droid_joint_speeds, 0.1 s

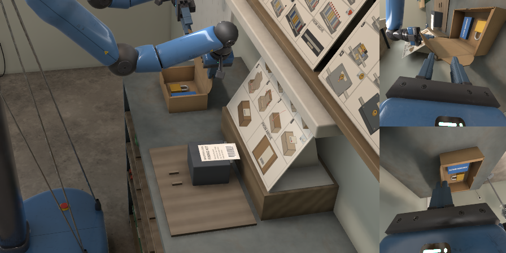R joints -2 35 71 29 -105 -81, 627 -97 163, -3 47 -88, -100 -1 3, 2. L joints 18 34 61 69 -107 -8, 608 177 206, 2 -93 -36, 9 36 -93, 40. Torso joints 769. Base. Camera 160 -1668 1124, 20 79 -59, 97 -22 3

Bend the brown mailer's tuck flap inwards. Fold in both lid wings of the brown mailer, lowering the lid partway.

[0.00, 0.00, 0.00, 0.00, 0.00, 0.00, 1.00, -0.04, 0.29, -0.38, -0.47, -0.16, -1.56, 0.58, 0.000, 0.000, 0.000, 0.00]
